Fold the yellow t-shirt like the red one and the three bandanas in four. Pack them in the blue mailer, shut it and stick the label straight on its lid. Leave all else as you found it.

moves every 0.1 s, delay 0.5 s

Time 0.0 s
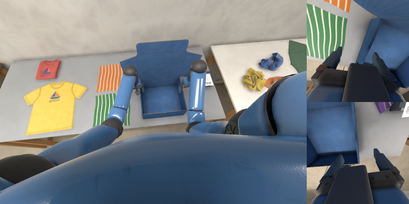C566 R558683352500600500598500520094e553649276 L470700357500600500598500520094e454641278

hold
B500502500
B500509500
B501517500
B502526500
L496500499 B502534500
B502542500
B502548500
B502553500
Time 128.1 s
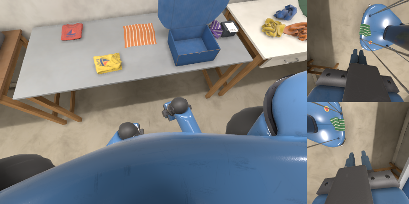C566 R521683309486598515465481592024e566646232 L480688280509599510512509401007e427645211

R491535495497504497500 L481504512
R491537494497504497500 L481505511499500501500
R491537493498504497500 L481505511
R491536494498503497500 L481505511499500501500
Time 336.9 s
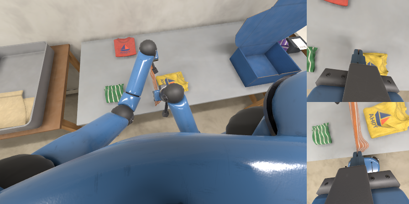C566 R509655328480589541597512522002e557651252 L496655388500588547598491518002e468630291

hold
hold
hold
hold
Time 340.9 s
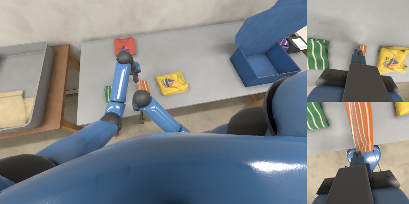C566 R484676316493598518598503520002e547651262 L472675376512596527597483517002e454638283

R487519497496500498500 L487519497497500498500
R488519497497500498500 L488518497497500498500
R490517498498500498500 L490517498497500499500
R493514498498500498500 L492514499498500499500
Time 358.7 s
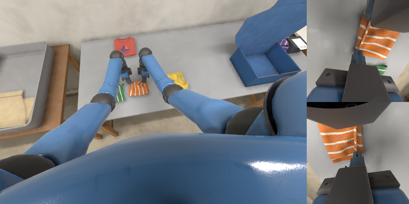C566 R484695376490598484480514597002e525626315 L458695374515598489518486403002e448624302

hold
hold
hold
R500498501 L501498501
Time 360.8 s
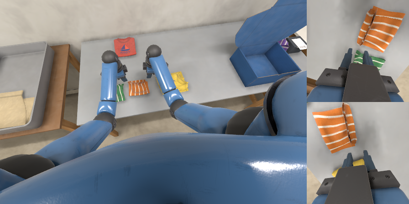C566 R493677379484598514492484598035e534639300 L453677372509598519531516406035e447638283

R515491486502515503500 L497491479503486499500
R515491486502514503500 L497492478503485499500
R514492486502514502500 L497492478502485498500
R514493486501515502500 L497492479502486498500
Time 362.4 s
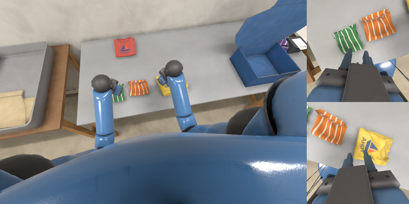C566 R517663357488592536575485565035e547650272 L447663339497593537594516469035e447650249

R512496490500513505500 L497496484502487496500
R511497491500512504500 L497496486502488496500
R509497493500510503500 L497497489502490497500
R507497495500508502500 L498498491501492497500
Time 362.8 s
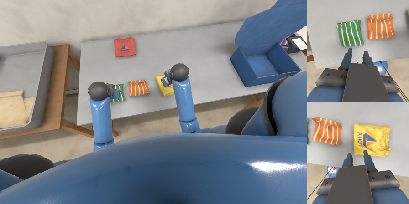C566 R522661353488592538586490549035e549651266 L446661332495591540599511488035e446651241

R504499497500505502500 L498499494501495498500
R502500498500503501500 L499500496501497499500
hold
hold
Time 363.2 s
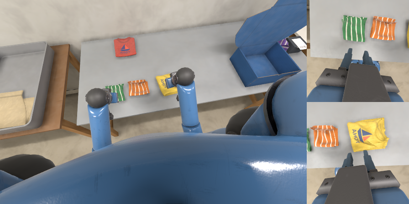C566 R528659348490590542596498528035e551651260 L444658324492590542599504511035e446651234

hold
B500499500
B500497500
B501493500
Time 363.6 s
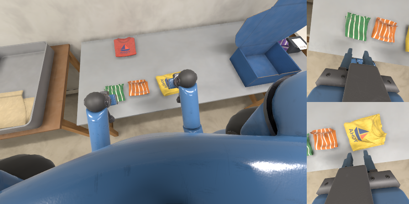C566 R530658347491590543598500520035e552651258 L444658321491590543598500520035e446651230

B501489500
B502485500
R502500501 B502482500
B502479500
B502475500
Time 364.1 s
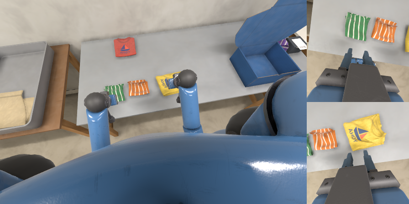C566 R530658347491590543598500519035e552651258 L444658321491590543598500520035e446651230

B503472500
B504468500
B504465500
B504462500
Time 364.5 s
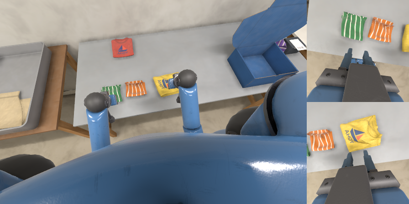C566 R530658347491590543598500520035e553651259 L444658321491590543598500520035e447651231

B504460500
B505457500
B505454500
B505451500
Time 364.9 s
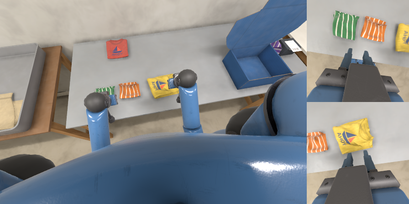C566 R530658347491590543598500520035e552651259 L444658321491590543598500520035e446651231

B506449500
B506446500
B506444500
B506442500
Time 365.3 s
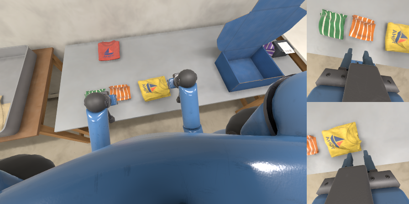C566 R530658347491590543598500520035e554651259 L444658321491590543598500520035e448651231

B507440499
B507438499
B507437500
B507436500
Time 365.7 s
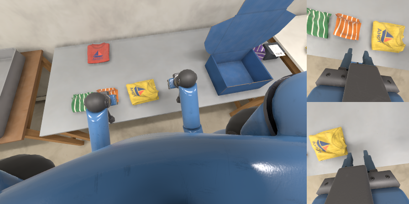C566 R530658347491590543598500520035e552651258 L444658321491590543598500520035e446651230

B507435500
B507434500
B507433500
B507432500
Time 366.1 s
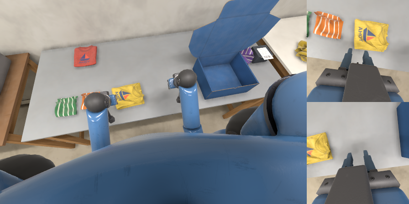C566 R530658347491590543598500520035e552651259 L444658321491590543598500520035e446651230

B507432500
B507432500
B508432500
B508432500
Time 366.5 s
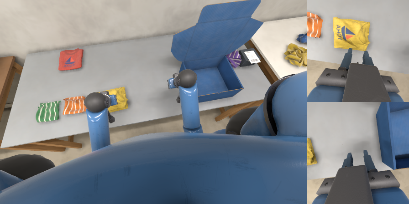C566 R530658347491590543598500520035e555651259 L444658321491590543598500520035e449651231

B507433500
B507434500
B507434499
B507435499
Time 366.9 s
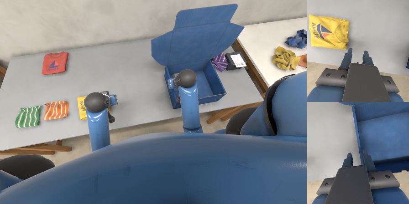C566 R530658347491590543598500520035e552651258 L444658321491590543598500520035e446651230

B507436500
B507438500
B507440500
B506441500
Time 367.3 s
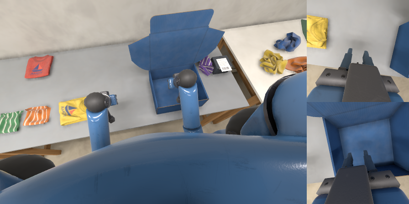C566 R530658347491590543598500520035e552651258 L444658321491590543598500520035e446651230

B506443500
B506445500
B506447500
B505449500
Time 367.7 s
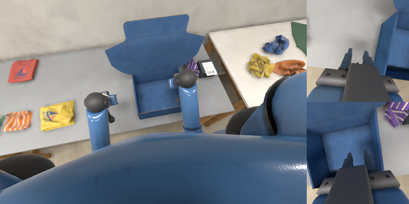C566 R530658347491590543598500520035e555651259 L444658321491590543598500520035e449651231

B505452500
B505455500
B505458500
B504461500
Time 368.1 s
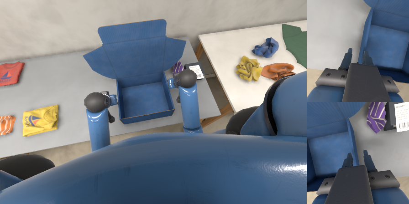C566 R530658347491590543598500520035e552651258 L444658321491590543598500520035e446651230

B504464500
B504467500
B503470500
B503473500
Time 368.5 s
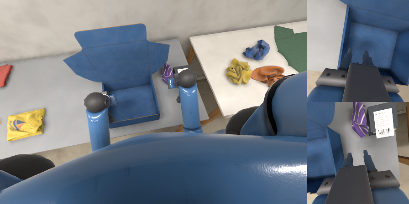C566 R530658347491590543598500520035e554651259 L443658321491590543598500520035e448651231

B502477500
B502480500
B502484500
B502488500
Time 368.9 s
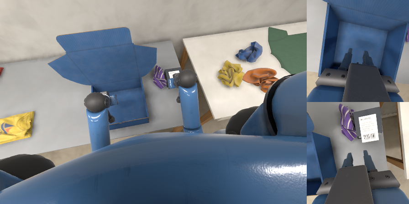C566 R530658347491590543598500520035e552651258 L443658321491590543598500520035e446651230

B501491500
B500494500
hold
hold
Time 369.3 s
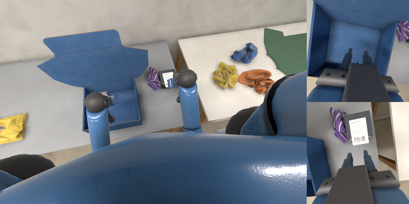C566 R530658347491590543598500520035e552651258 L443658321491590543598500520035e446651230

hold
hold
hold
hold
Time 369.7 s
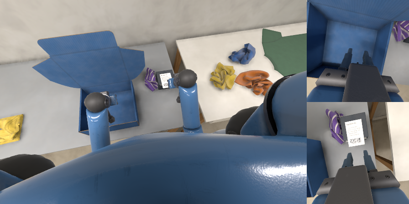C566 R530658347491590543598500520035e552651258 L444658321491590543598500520035e446651230

hold
hold
hold
R498500500500500500497
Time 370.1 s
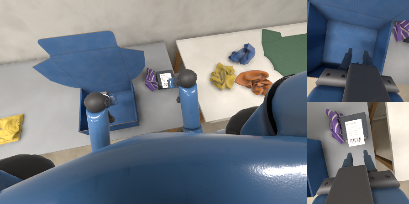C566 R530658347491590543598500520035e552651258 L444658321491590543598500520035e446651230

R496501500500501500500
R492501500500502500500
R489502499500503500500
R485504499500504500500
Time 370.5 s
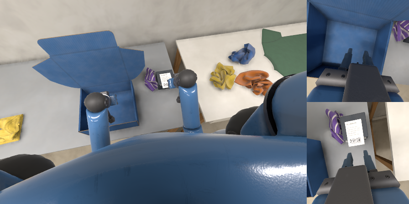C566 R530658347491590543598500520035e552651258 L444658321491590543598500520035e446651230

R481506500500504500500
R479508502500505500500
R478509503500506500500
R478511503500506500500
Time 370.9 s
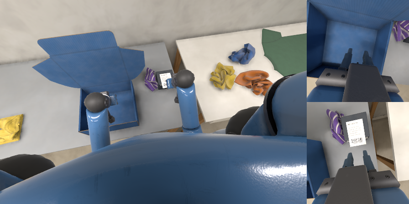C566 R528659347492590543598500517032e552651259 L444658321491590543598500520035e446651230

R478512504500506500500
R480514506500507500500
R482515507501507500500
R484517508500506501500
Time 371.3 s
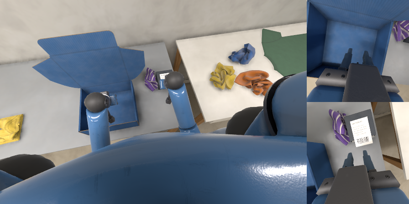C566 R519662347496590543599500510032e551651260 L444658321491590543598500520035e446651230

R485518508499505501500
R486518509500505500500
R488519510500504500500
R489520510500504501500
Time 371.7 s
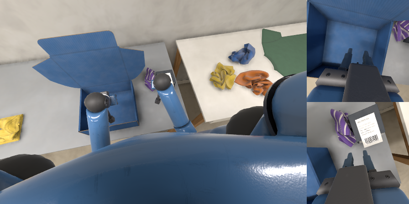C566 R510668349501590544600499500032e549651264 L444658321491590543598500520035e446651230

R490520510499504500500
R492519510499504500500
R493517510500504500500
R495514507500503500500
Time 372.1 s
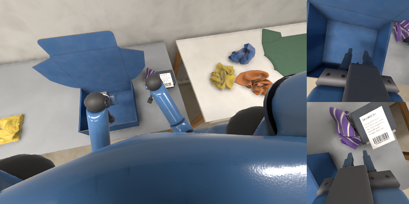C566 R503676353504590543600500491032e546650267 L444658321491590543598500520035e446651230

R496511506
R498507504500501501500
R499504502
hold
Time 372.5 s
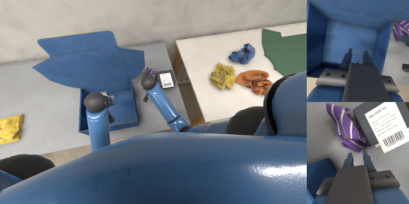C566 R499685358507591542599500485032e543650271 L444658321491590543598500520035e446651230

hold
R500500500
hold
hold
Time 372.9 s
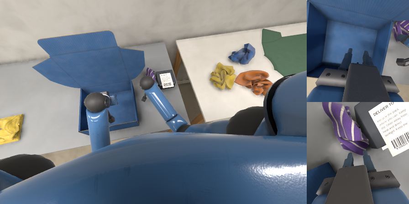C566 R498689360507591542598500482032e541649273 L444658321491590543598500520035e446651230

R500502500
R500504501
R501507502
R501508502
R501509502
R500509503
R500507502
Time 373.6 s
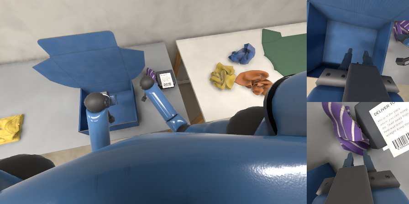C566 R498690361507591542598500482032e541649273 L444658321491590543598500520035e446651230

R500505501
hold
hold
hold
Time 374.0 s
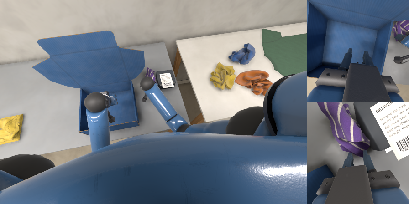C566 R498693361507591542598500482032e541649273 L444658321491590543598500520035e446651230

R501501501
R501502501
R500502501
R500502501
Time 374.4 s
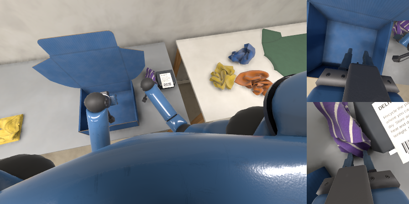C566 R498696362507591542598500482032e541649274 L444658321491590543598500520035e446651230

R500503502
hold
R500503501
hold
hold
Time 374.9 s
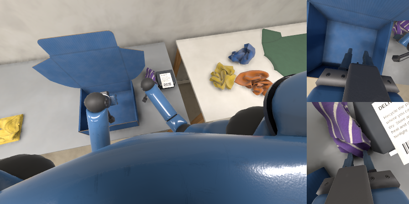C566 R498696363507591542598500482032e541649274 L444658321491590543598500520035e446651230

hold
R501503500500500500497
R501503500500500500496
R500503500500500500508
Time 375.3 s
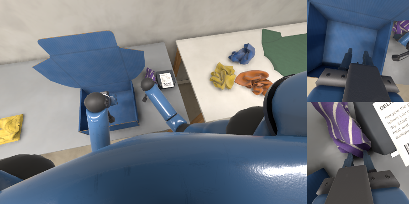C566 R498697363507591542598500482032e541649274 L444658321491590543598500520035e446651231

hold
R501503500500500500497
hold
R500503500499500501497
hold
R500503501500500500497
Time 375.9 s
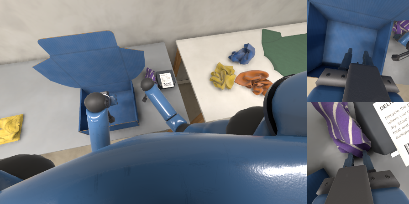C566 R498697363508590542598500482030e541649274 L444658321491590543598500520035e446651231

hold
R500503501500500500497
hold
R501503501500500500497
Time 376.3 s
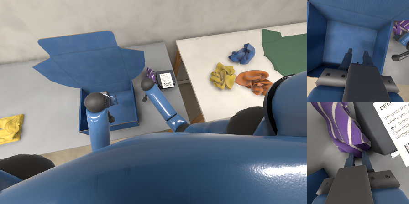C566 R498697363508591542598500482026e541649274 L444658321491590543598500520035e446651230

hold
R501503500500500500497
hold
R500504500500500500497
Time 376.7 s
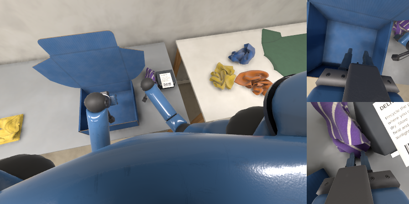C566 R498697364508591542598500482020e540649275 L444658321491590543598500520035e446651231

hold
R500504501499500500497
hold
R500503500500500500497
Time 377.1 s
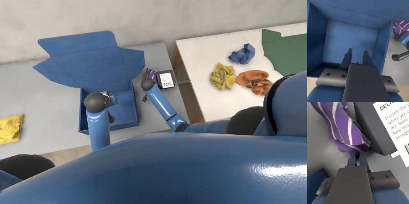C566 R498697364508590542598500482014e541649274 L444658321491590543598500520035e446651231

hold
R501504500
hold
hold
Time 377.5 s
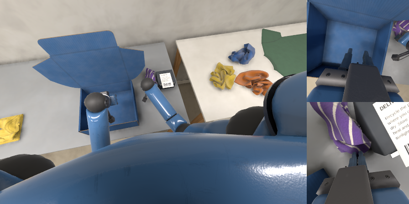C566 R498697364508591542598500482007e540649275 L444658321491590543598500520035e446651231

hold
hold
R501503500
hold
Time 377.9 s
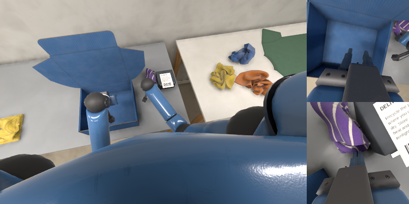C566 R498697364507590542598500482003e541649274 L444658321491590543598500520035e446651231

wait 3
R500501499499500500497
R500499497
R499493495500499500500
R499487492501498500504
R499482490501497500500
R499480489501496499500
R499479490502496499500
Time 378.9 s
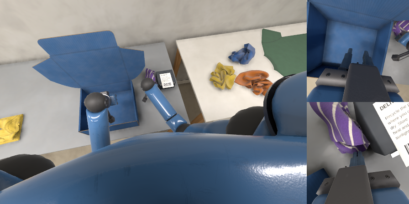C566 R498697363507591542598500482003e541649274 L444658321491590543598500520035e446651230

R499479491502496500500
R500481491501496500500
R500484493501497500500
R500489495501498500500
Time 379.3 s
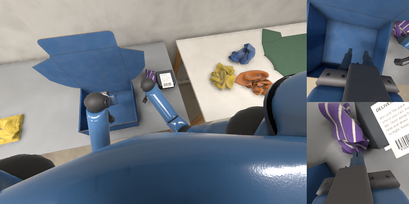C566 R498691360506590543599500486002e542649272 L444658321491590543598500520035e446651230

R500494497
R500497498
hold
hold
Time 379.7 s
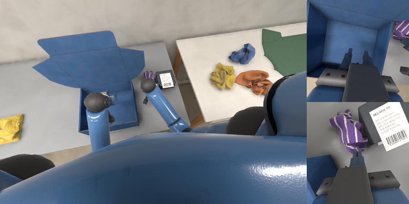C566 R498683356504589545600500491002e544650269 L444658321491590543598500520035e446651230

hold
hold
hold
B493500500
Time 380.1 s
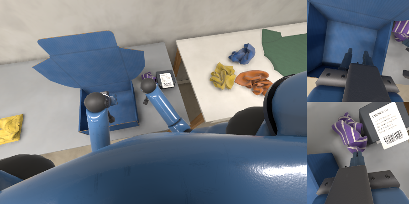C566 R498680354503589546600500493002e544650268 L444658321491590543598500520035e446651230

B480500500
B464500500
B453500500
R502496494 B447500500
B447500500
B454500500
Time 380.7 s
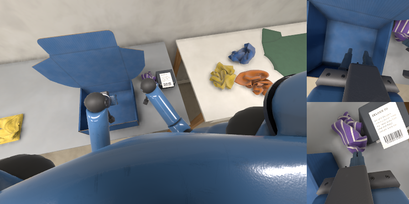C567 R498680353503589546600500493002e544650267 L444658321491590543598500520035e446651230

B467500500
B484500500
hold
hold
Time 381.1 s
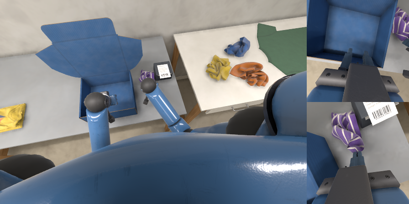C566 R498680354503589546600500493002e544650268 L444658321491590543598500520035e446651231

hold
hold
hold
hold
